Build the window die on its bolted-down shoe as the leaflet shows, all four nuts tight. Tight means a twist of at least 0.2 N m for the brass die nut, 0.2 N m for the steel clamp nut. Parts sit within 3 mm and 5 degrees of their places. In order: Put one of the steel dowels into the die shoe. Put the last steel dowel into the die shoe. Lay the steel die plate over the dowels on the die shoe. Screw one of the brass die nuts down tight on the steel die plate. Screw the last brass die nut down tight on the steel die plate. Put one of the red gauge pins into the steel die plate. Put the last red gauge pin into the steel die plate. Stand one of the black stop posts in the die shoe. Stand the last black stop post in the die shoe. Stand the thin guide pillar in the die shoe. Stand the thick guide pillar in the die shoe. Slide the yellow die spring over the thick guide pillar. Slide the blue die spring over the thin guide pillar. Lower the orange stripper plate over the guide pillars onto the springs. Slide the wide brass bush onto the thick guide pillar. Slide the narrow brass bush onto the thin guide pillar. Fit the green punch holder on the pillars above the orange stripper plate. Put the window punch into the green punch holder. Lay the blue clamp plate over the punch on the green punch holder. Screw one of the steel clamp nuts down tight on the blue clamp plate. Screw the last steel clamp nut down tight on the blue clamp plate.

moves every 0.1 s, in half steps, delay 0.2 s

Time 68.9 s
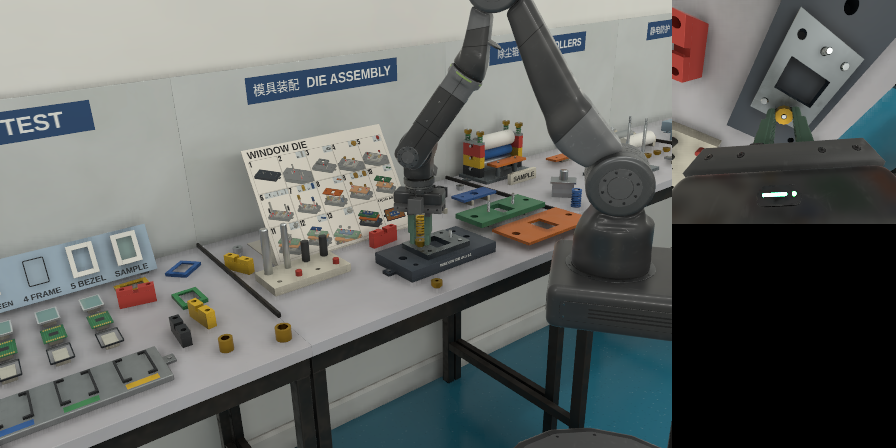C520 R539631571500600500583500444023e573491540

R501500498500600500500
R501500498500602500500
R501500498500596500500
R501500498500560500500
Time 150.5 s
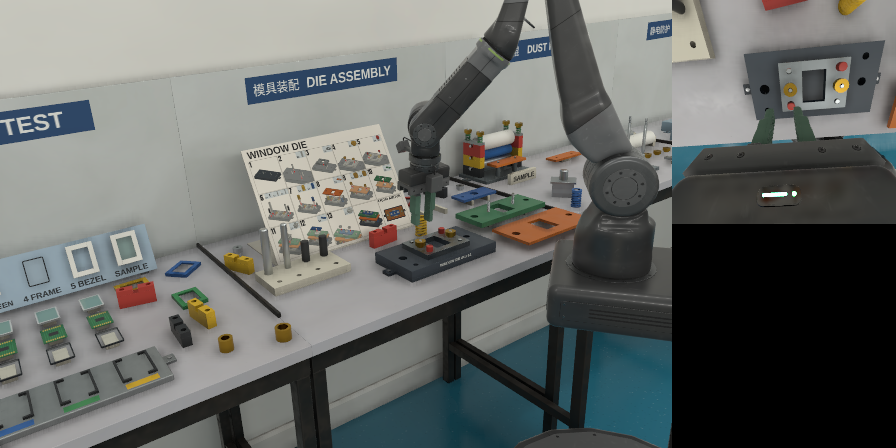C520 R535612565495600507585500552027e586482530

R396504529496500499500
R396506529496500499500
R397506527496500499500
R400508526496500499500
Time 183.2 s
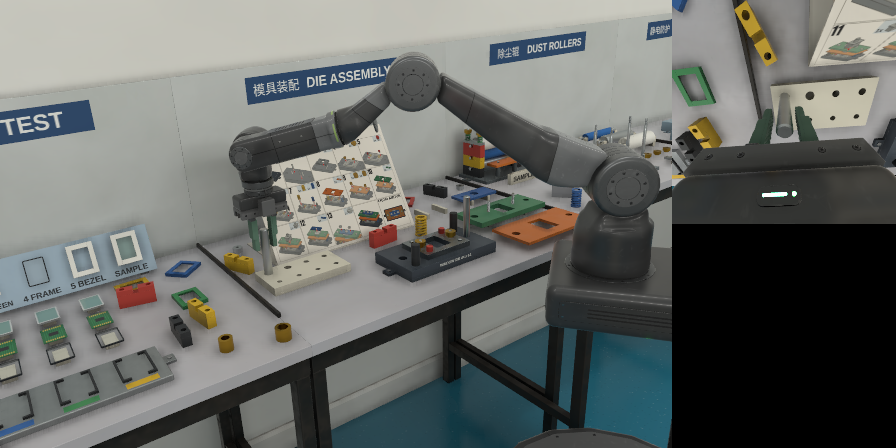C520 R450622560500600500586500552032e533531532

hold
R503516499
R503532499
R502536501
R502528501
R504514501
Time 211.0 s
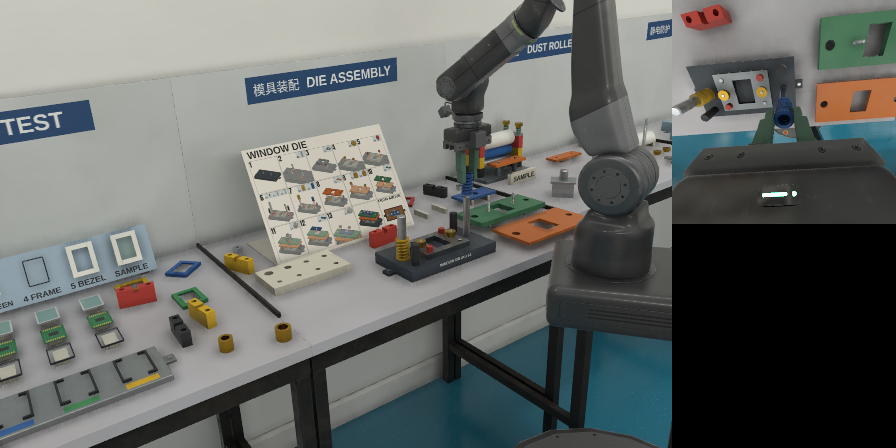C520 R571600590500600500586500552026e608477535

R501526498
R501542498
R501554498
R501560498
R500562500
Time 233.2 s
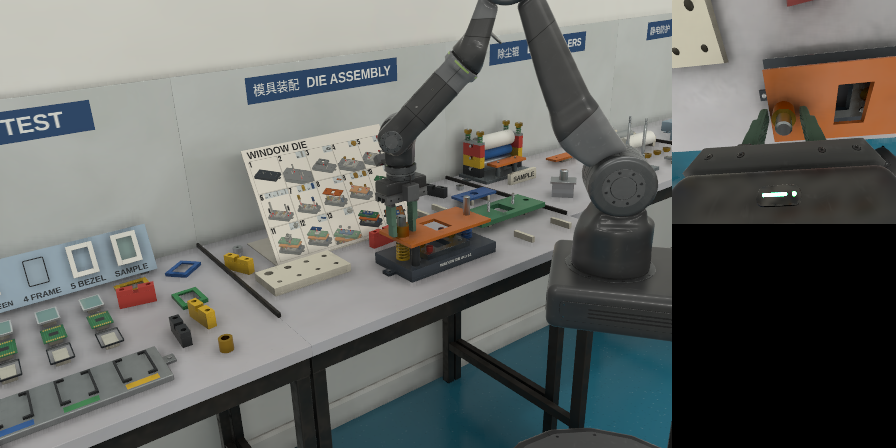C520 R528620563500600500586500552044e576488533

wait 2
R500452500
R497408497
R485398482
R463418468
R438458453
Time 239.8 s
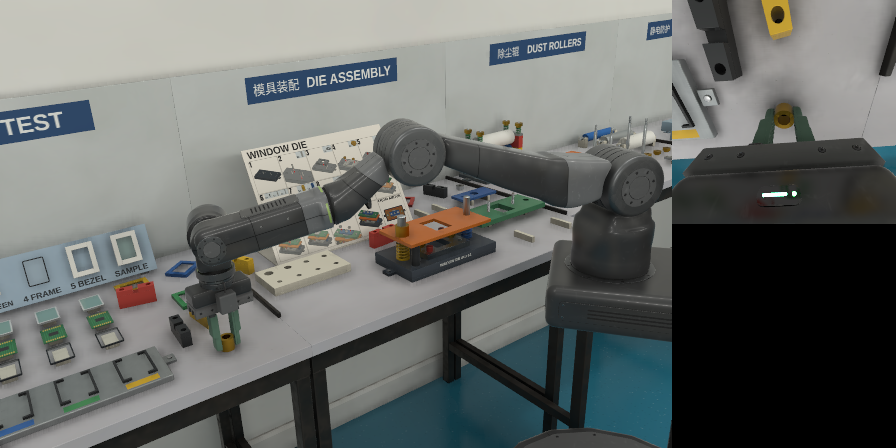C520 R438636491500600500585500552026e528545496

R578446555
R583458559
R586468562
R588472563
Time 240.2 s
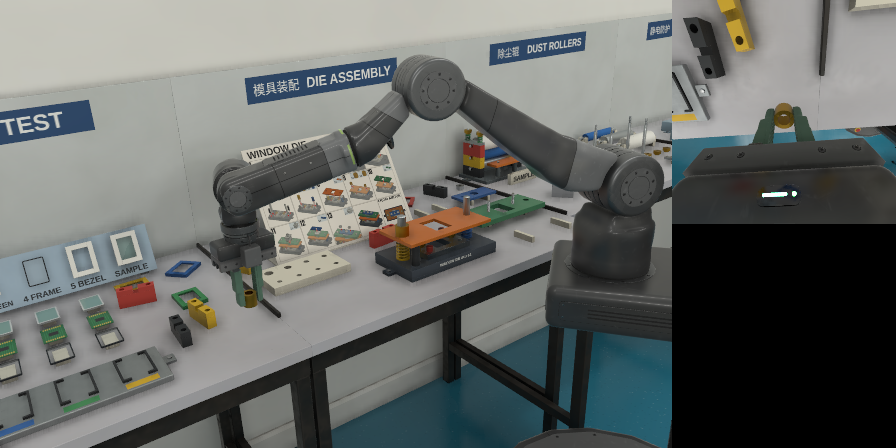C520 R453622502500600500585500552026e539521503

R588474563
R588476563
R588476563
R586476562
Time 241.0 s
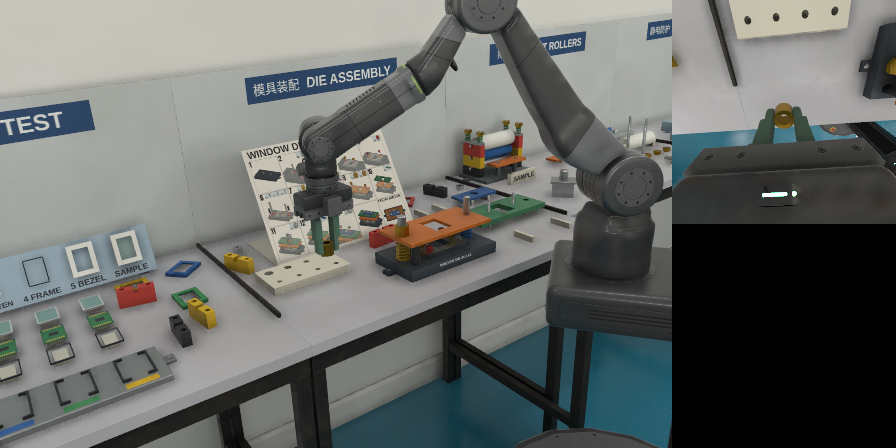C520 R490611530500600500585500552026e564494517

R588476563
R588478563
R586478562
R586478562
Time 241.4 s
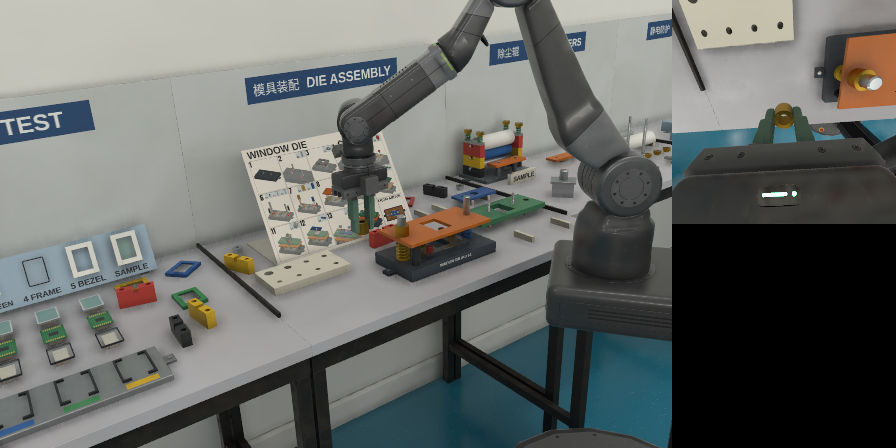C520 R509607544500600500585500552026e578486523

R588476563
R588476563
R586478562
R586478562
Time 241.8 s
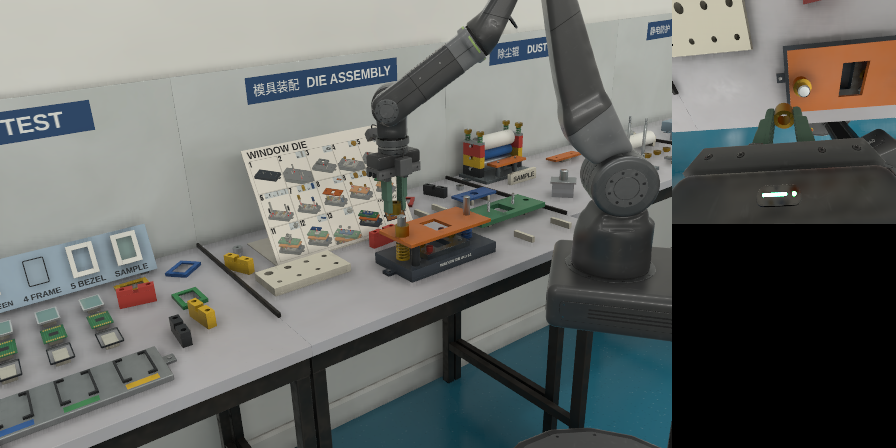C520 R528602558500600500585500552026e591480528

R584478562
R583482559
R581486559
R578492555
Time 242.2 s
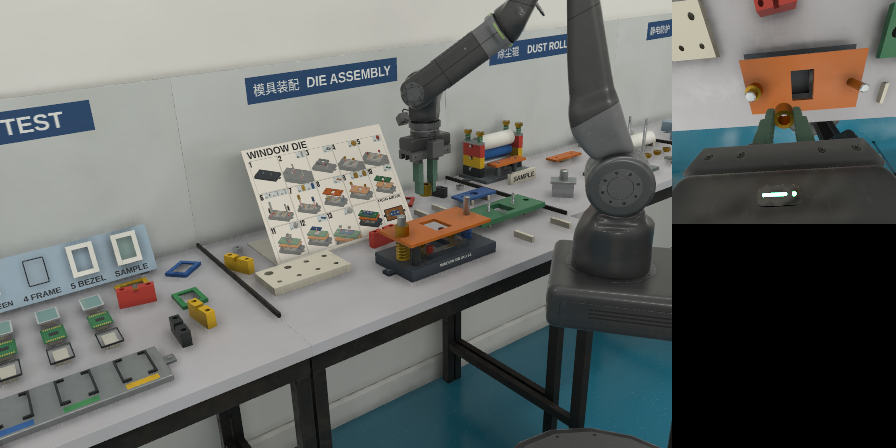C520 R547597572500600500585501552026e603477530

R572500553
R565512549
R554528540
R540540531
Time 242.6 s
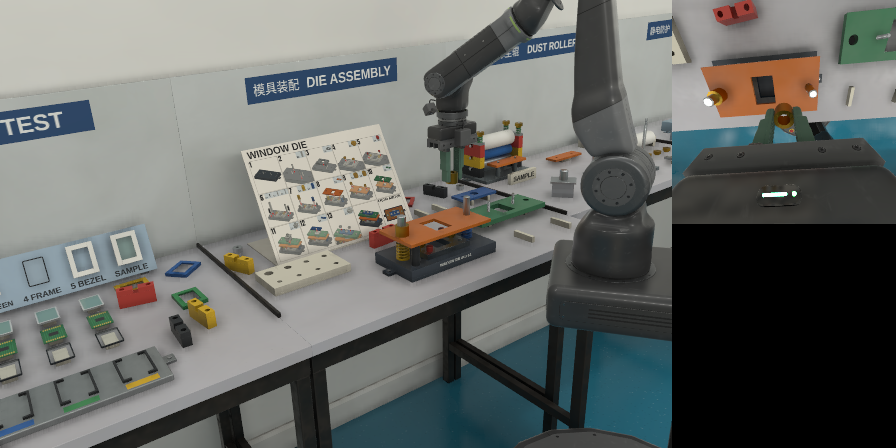C520 R564597584500600500585501552026e609476532

R523540519
R509532505
R503516499
hold
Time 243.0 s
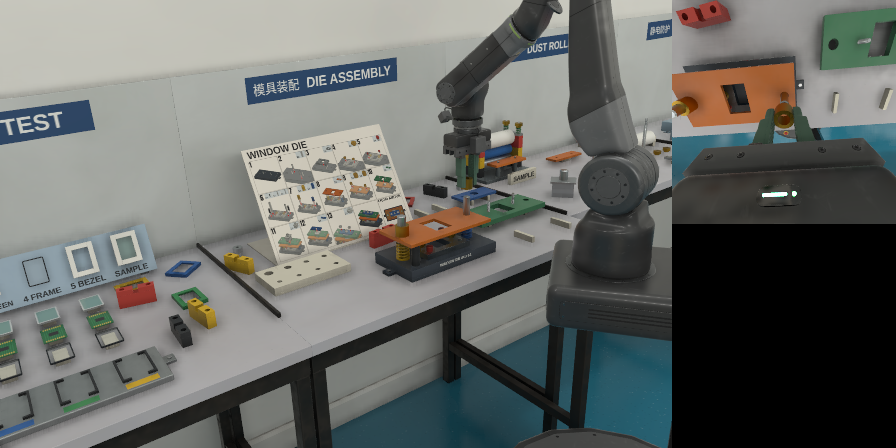C520 R571605590500600500585500552026e605478538

hold
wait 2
R499500497
R497500497
hold
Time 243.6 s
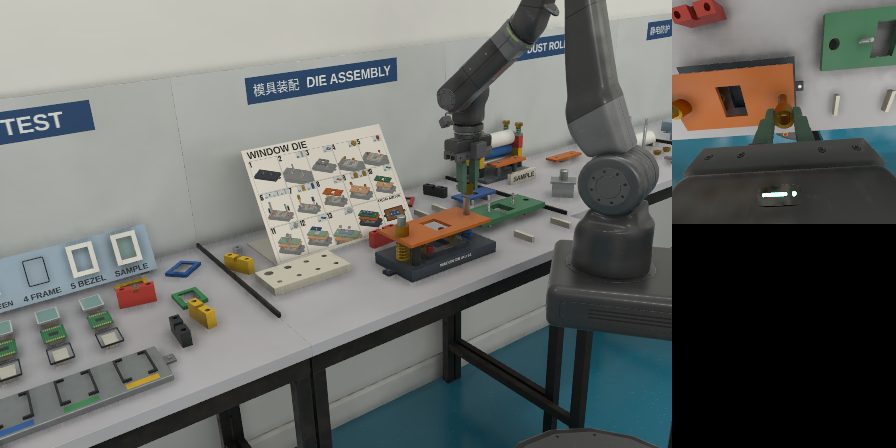C520 R571606590500600500585500552026e604478538

hold
hold
R501512498
R501526498
R500540500
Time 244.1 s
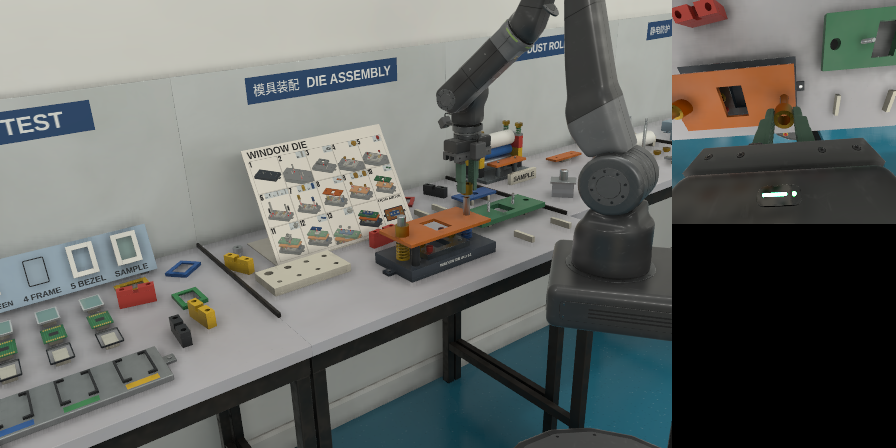C520 R571607589500600500585500552026e604478539

R501550498
R501548498
R501536498
R503518499
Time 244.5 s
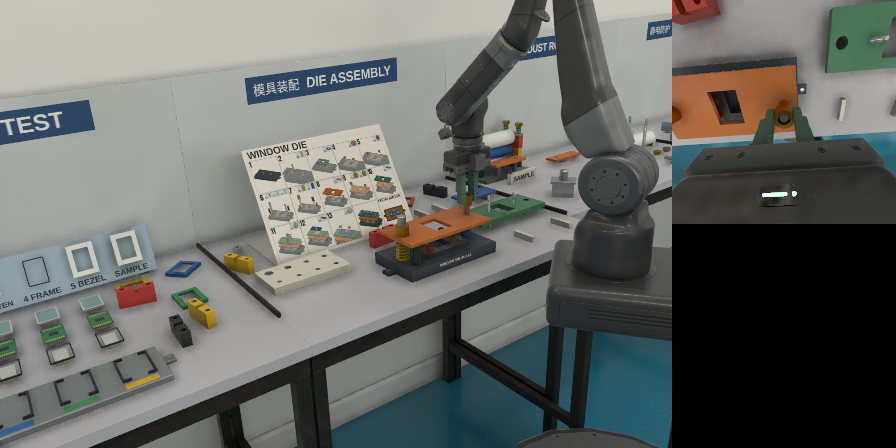C520 R571617589500600500585500552026e596482545

R503506499
hold
hold
R501502498500500500515
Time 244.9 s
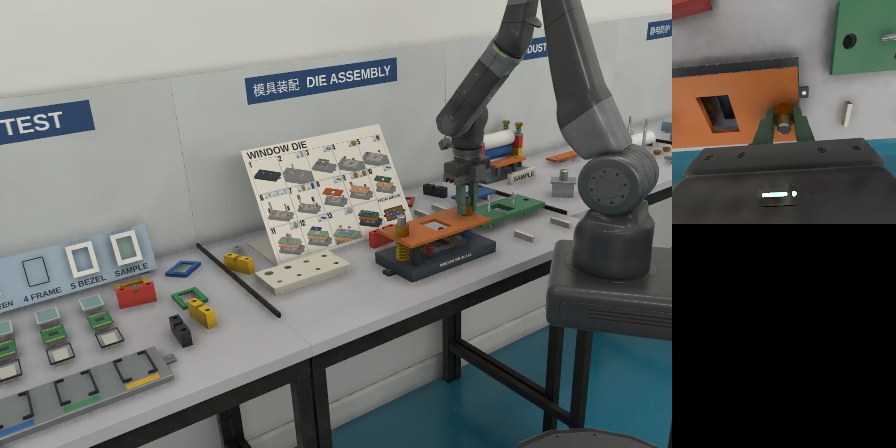C520 R571620589500600500585500552026e595483547

hold
hold
hold
hold
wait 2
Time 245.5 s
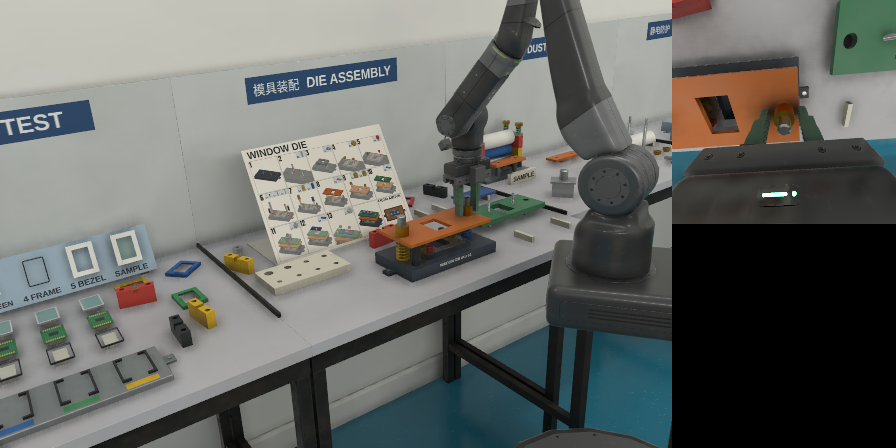C520 R571620589500600500585500552041e594483547

hold
R502452501
R503406503500498500505
R513398511502486501500
R520418522500474500511
R525448532501468498500
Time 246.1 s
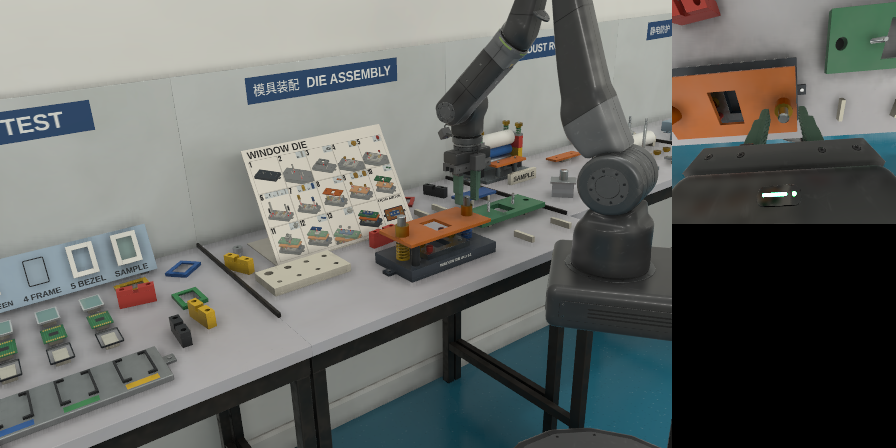C520 R571608590500600500584500554041e605478538

R527478537501464498518
R527498537500462500500
R527510537500464500506
R530518536500464500500
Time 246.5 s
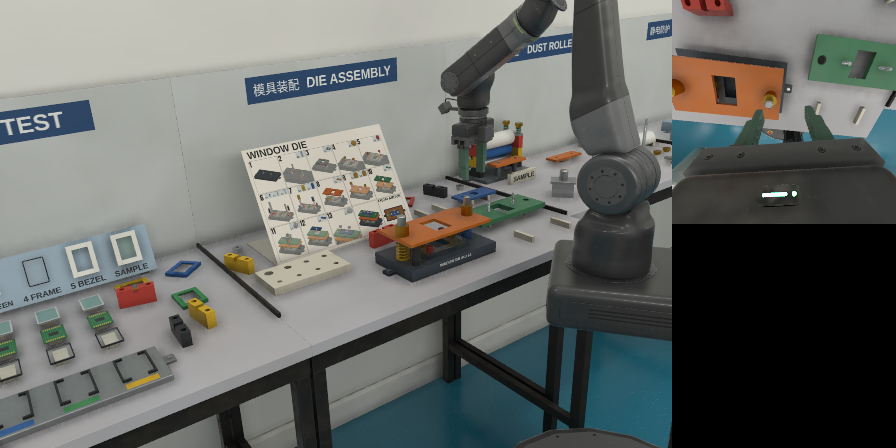C520 R577598597500600500568500573059e610477538

R530522536500462500507
R528524535501462498500
R527526537501462498506
R528528535500464500500
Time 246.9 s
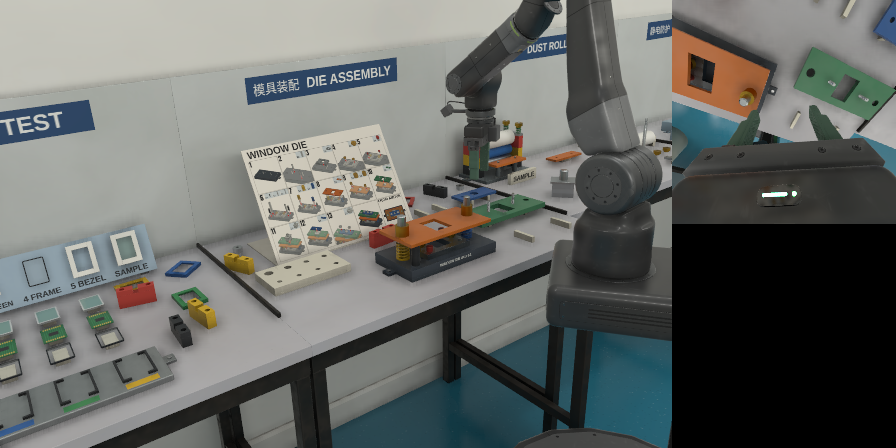C520 R583602606500600500544500590072e608479545

R530528536502464501506
R530526536502462501500
R528526535500462500507
R528526535501464498500
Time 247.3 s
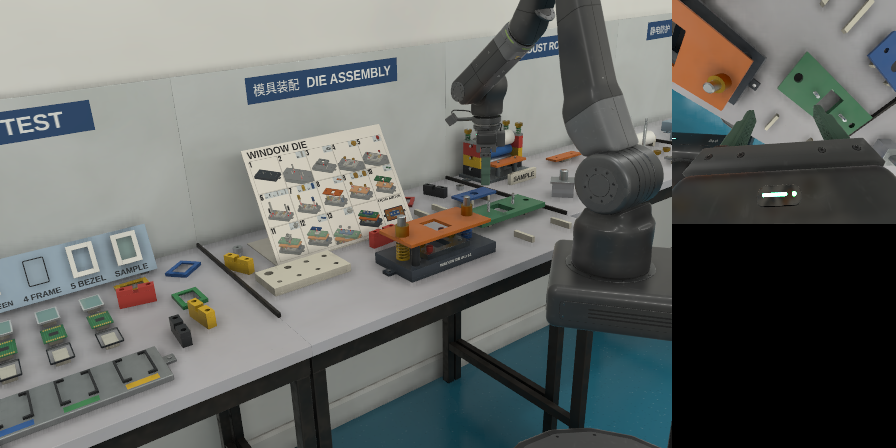C520 R589609614500600500517500598084e606482555

R528526535503464499506
R528528535502462501500
R528530535500462500507
R528532535500464500500
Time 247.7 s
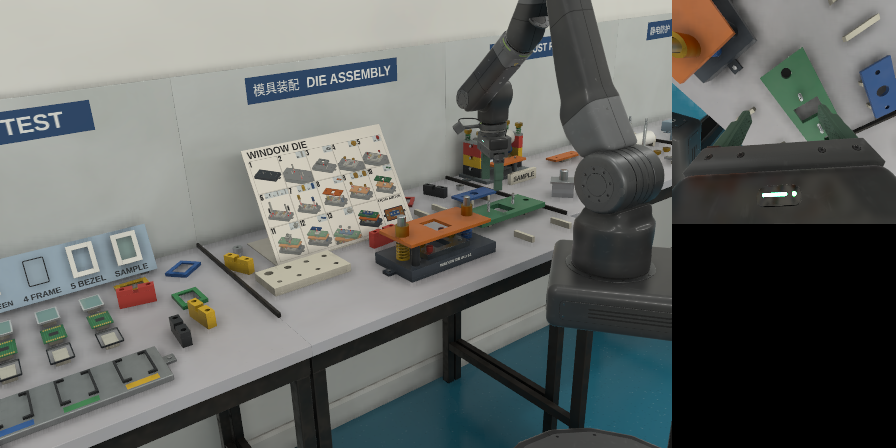C520 R596615622500600500489500599096e606486564

R528536533500464500506
R528544533502464501500
R525548532503466499500
R518542521501478498500
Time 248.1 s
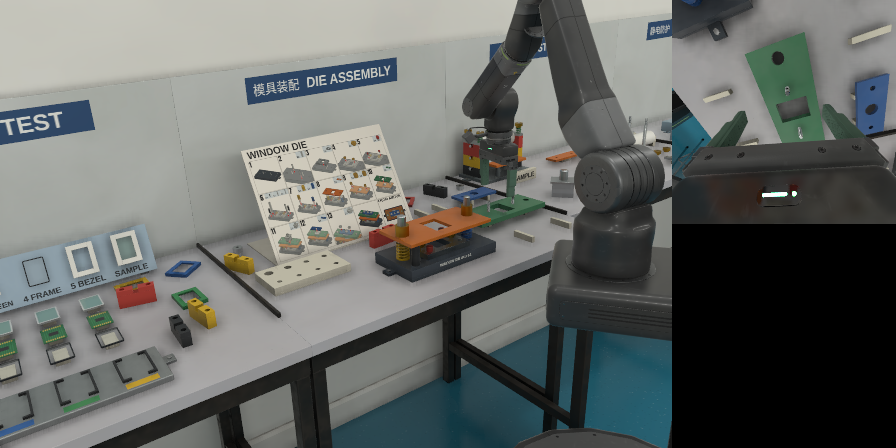C520 R602623631500600499461500592109e606492575

R507530509500490500500
R502514501502496501500
R501504498
hold
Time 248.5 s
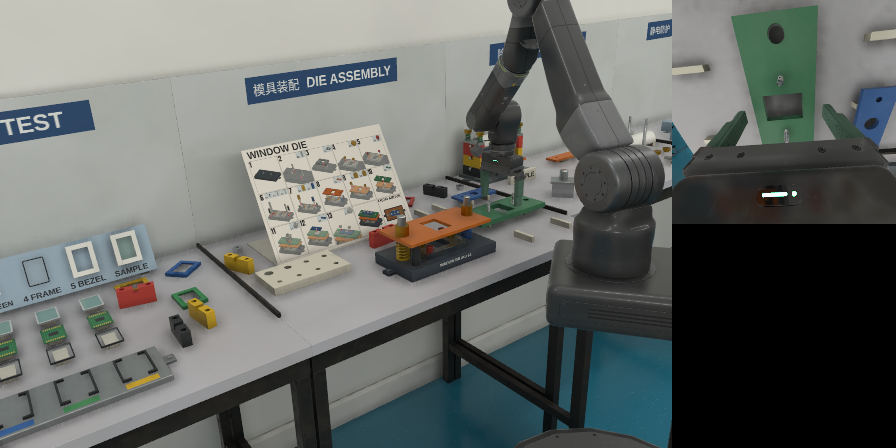C520 R605631635500600500448500586109e606497582

hold
hold
R501518496
R501538496
R501542498
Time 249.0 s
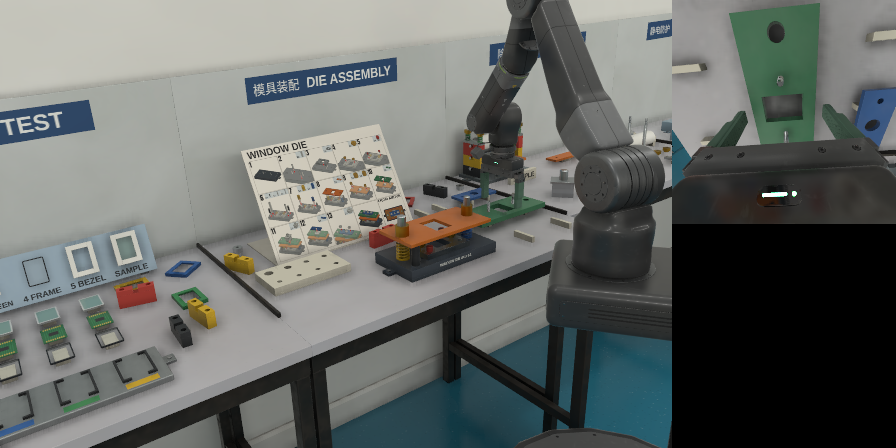C520 R605632635500600500448500586109e605498583

R501534498
R501518498500500500500
hold
hold
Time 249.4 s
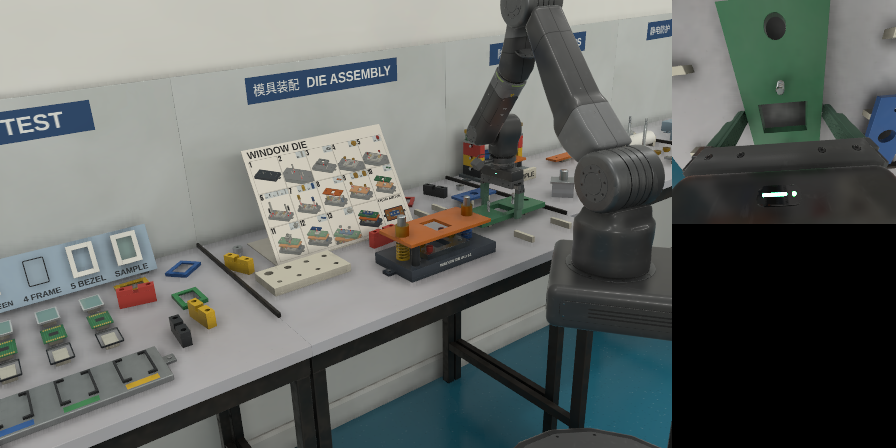C520 R605641635500600500448500586109e604502587

R501500498500500500460
R501500498500500500460
R499498497500500500460
hold
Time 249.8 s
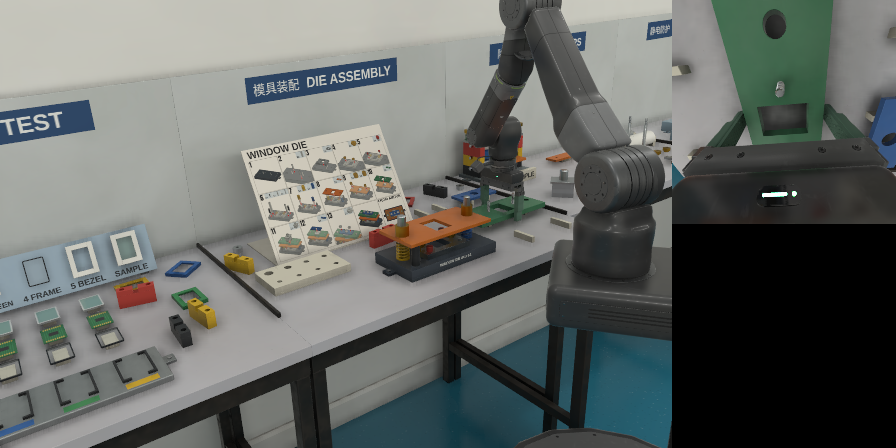C520 R605641635500600500448500586109e604502588

R501498498500500500490
R501498498500500500490
R501498498500500500490
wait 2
R497450497
R494404492
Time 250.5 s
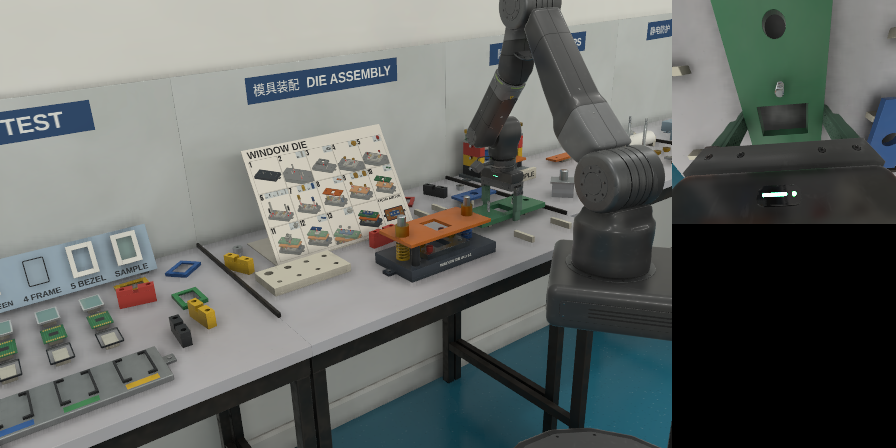C520 R605641635500600500448500586100e604502588

R487382483
R478384473
R463396461
R450412448
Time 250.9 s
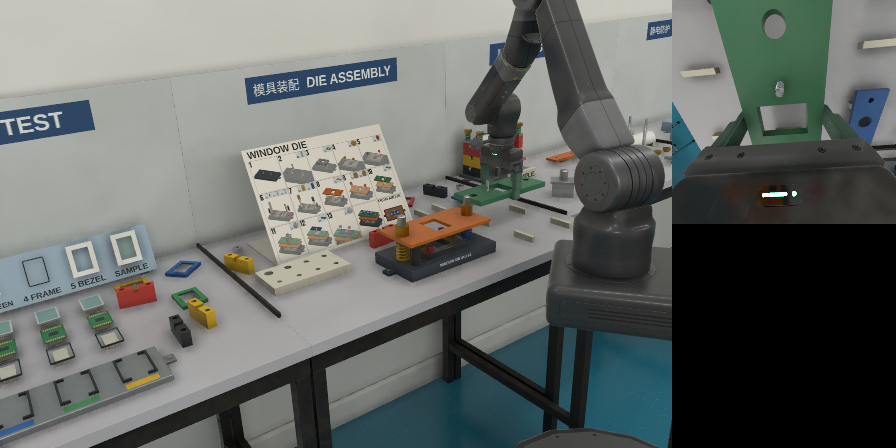C520 R602619631500600500448500586100e607490571

R438432435
R431450426
R428468421
R424480420
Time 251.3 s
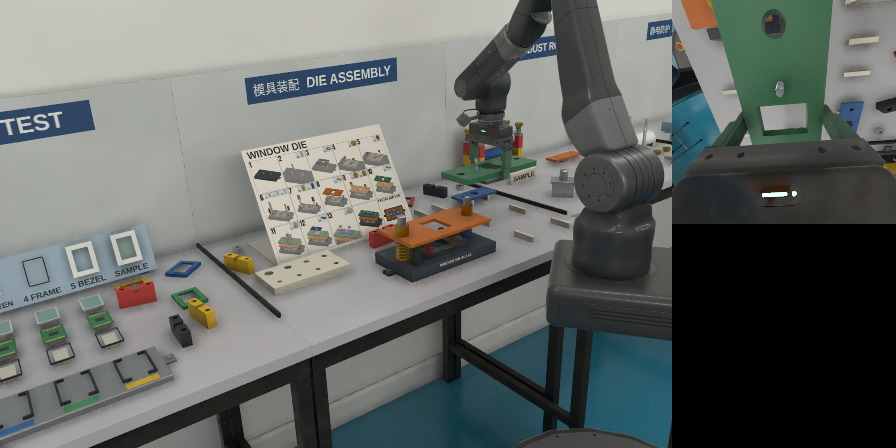C520 R589605618500600500448500586100e607482554

R423488419
R423492419
R426496421
R429496424
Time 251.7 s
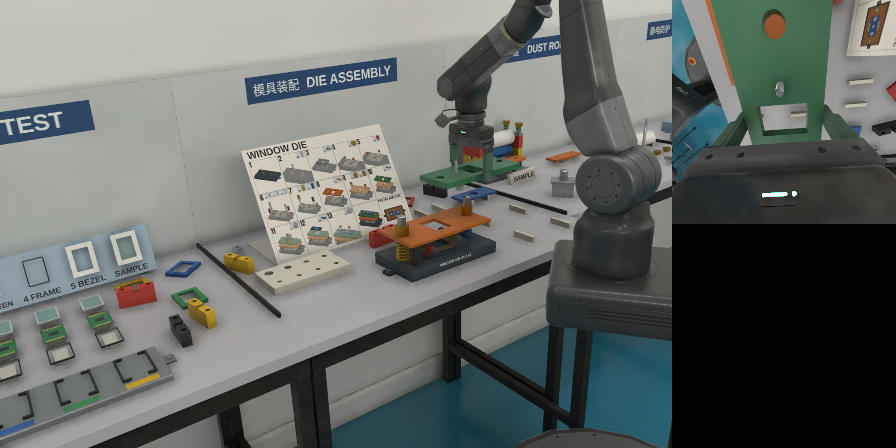C520 R573603601501600500448500586100e604479543

R433500427
R438504431
R442512437
R449518446
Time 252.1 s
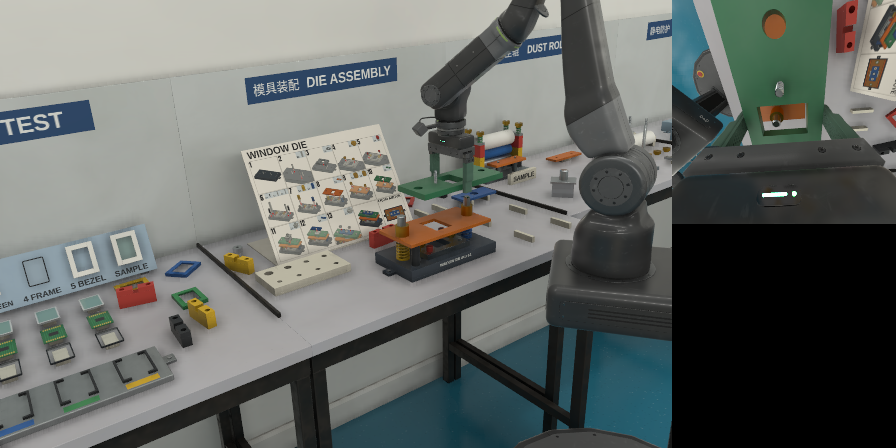C520 R558604585501600500448500586100e600479536

R467522463
R483520481
R494510494
hold
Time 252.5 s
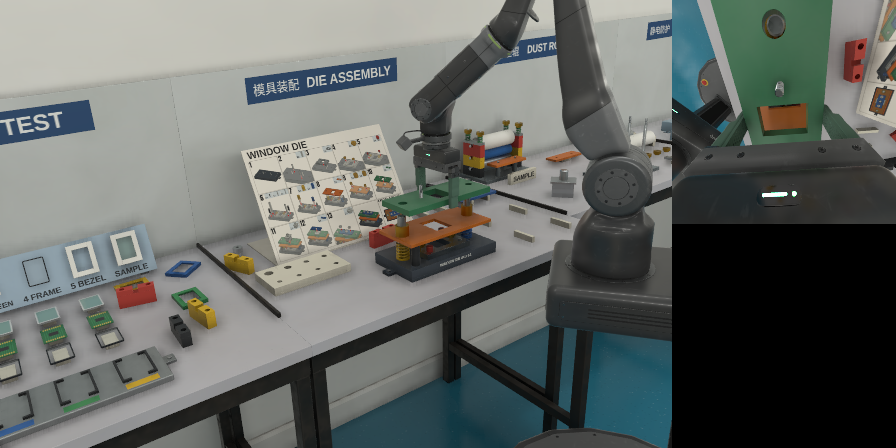C520 R550609577500600500448500586100e594480535

hold
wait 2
R501504498
R501514498
R503518499
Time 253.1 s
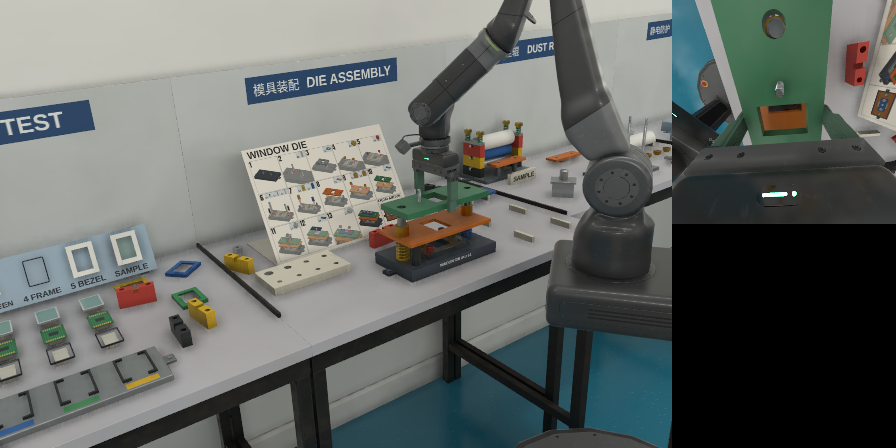C520 R550610577500600500448500586100e593481536

R503516499
R503516499
R503514499
R503506499
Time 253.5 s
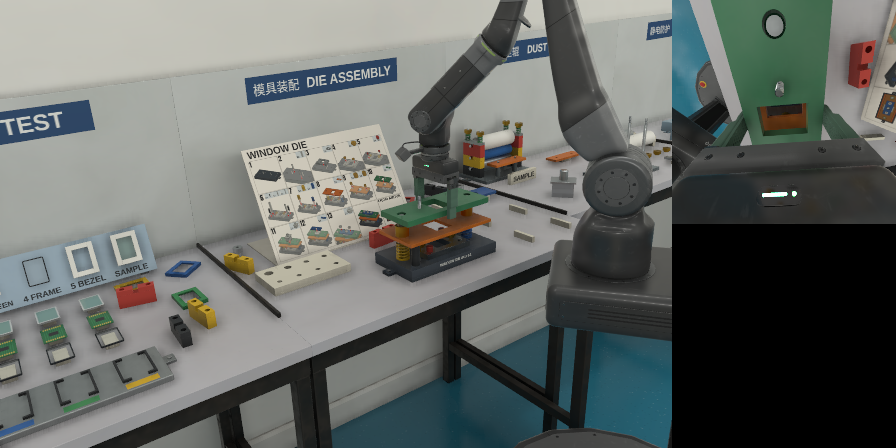C520 R550615577500600500448500586100e589483538

hold
hold
R501500498500500500510
hold
hold
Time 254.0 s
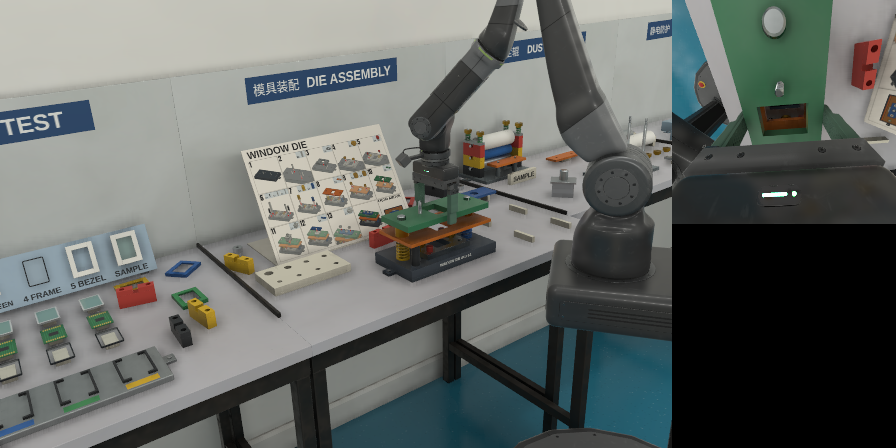C520 R550617577500600500448500586100e588483538

hold
hold
hold
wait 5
R502498501
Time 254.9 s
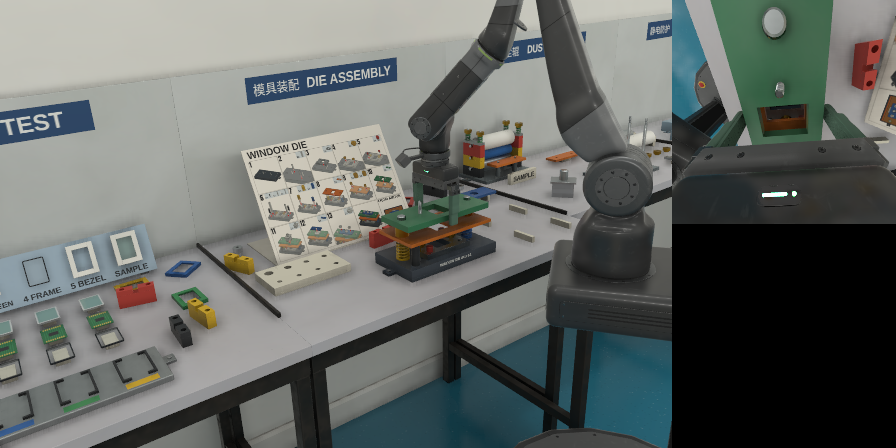C520 R550617577500600500448500586110e588483539

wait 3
R503452499
R506408502500500500497
R522398514500496500500
R540414531500494500500
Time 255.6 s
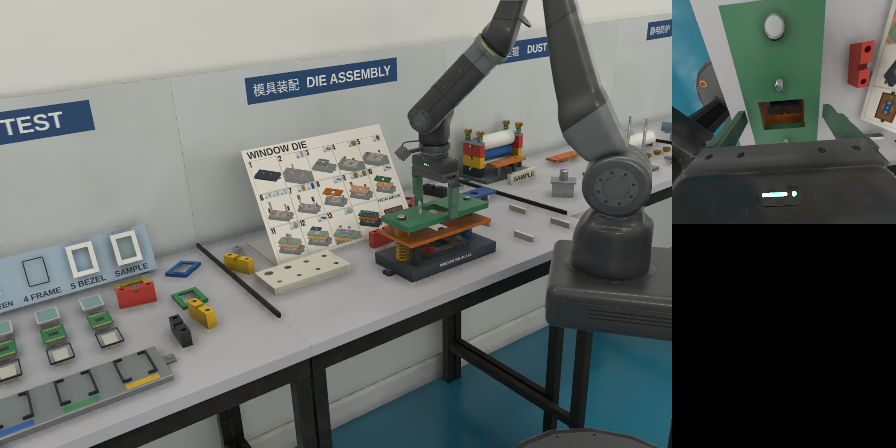C520 R550607577500600500448500586110e596480535

R561448549500492500500
R577482564500488500490
R583504570501486498500
R585512571501486498494
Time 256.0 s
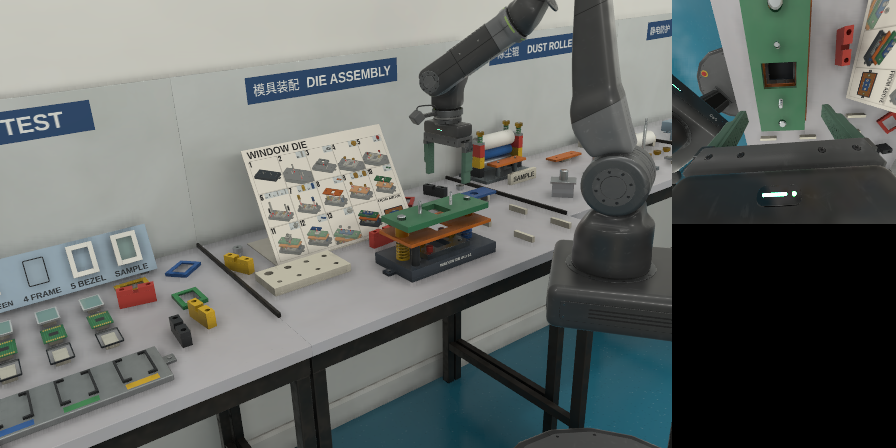C520 R562595587499600500443500582097e608477533

R583514570500486500500
R583514570502486501495
R585516571503486499500
R586516569501486498494
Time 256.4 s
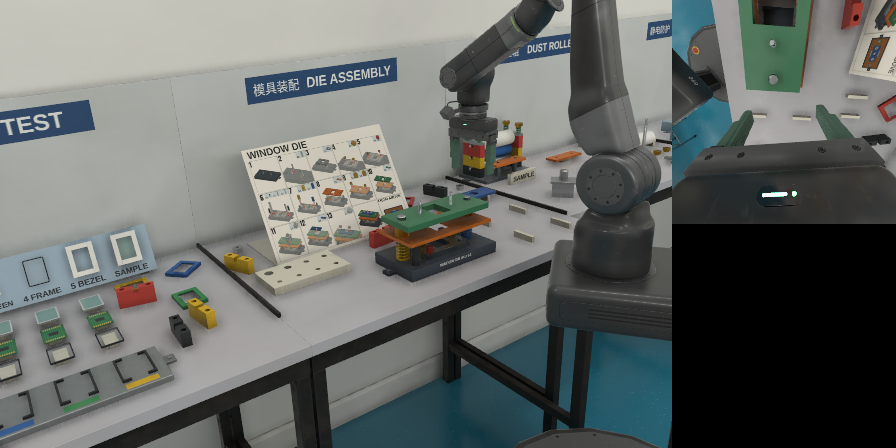C520 R581598603499600499434500575086e610477540

R585514571501486498500
R583514570503486499495
R583516570503486499500
R585514571501486498494
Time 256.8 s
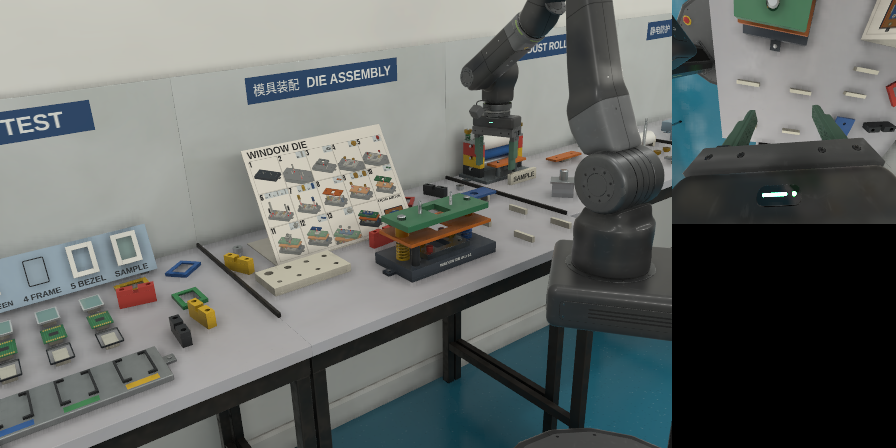C520 R599601618499600499427500568075e612480551

R585514571501486498500
R584514568501486498495
R582514567503488499500
R582514567503488499495
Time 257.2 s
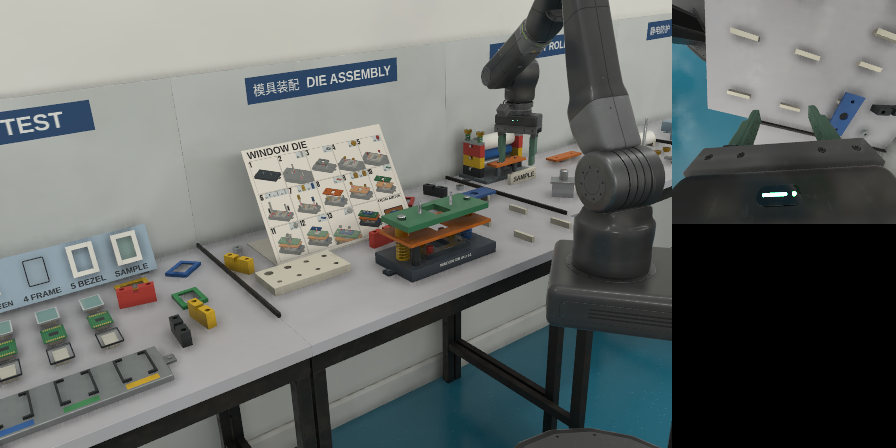C520 R618604634500600499420500560064e617485564

R584514568501486498500
R583514570501486498494
R581514569502486501500
R582512567502486501495
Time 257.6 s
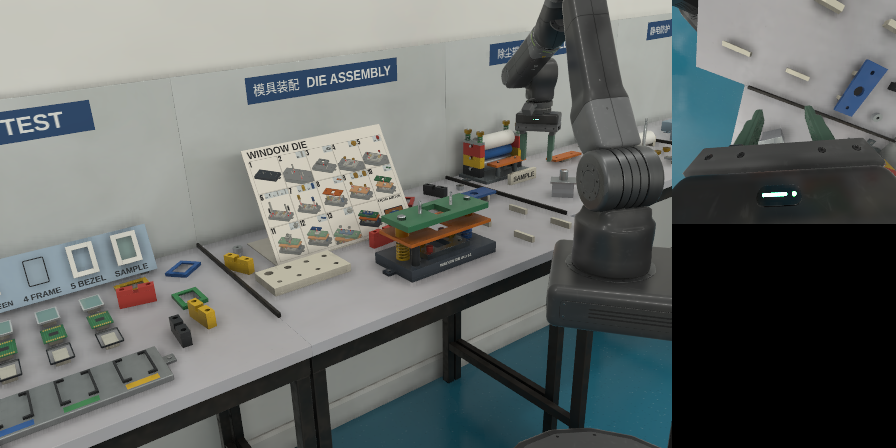C520 R636607650500600499414500551053e624492578

R581512565501488498500
R577516564501488498497
R567528556501488498500
R554536545502492501500
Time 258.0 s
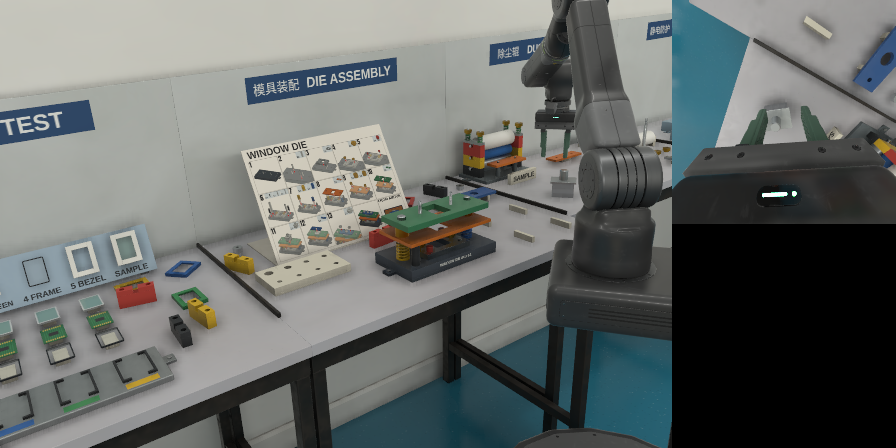C520 R654611665500600499409500542045e632501590

R531536526502496501500
R514530509
R502516501501498498500
hold
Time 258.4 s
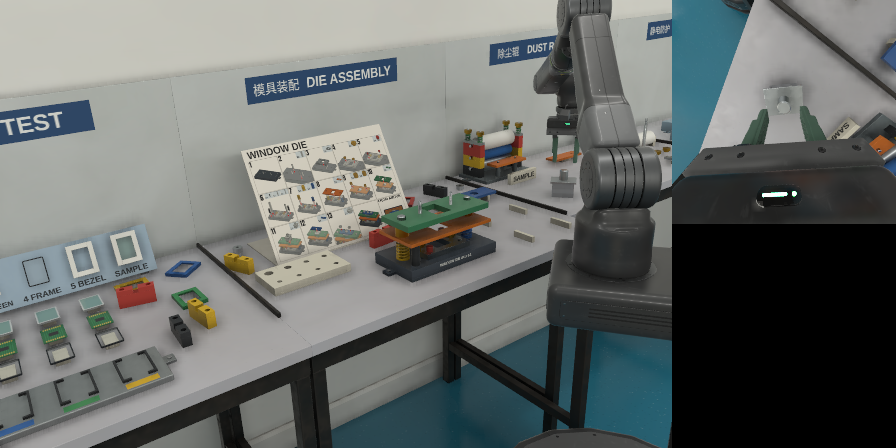C520 R662619672499600500408500538045e637509598

hold
hold
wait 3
R497498497
hold
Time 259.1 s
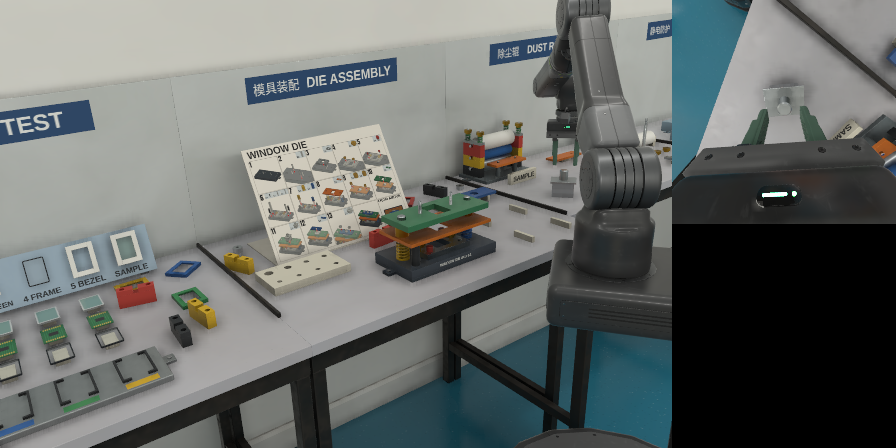C520 R662619672500600500407500538045e637509598

hold
hold
R500524500
R500546500
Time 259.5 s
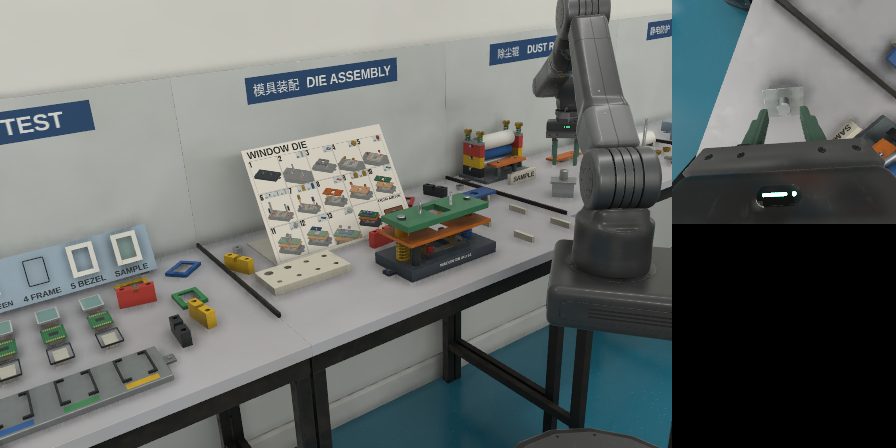C520 R662619672500600500407500538045e636509598

R500550500
R500538500
R499522497
hold
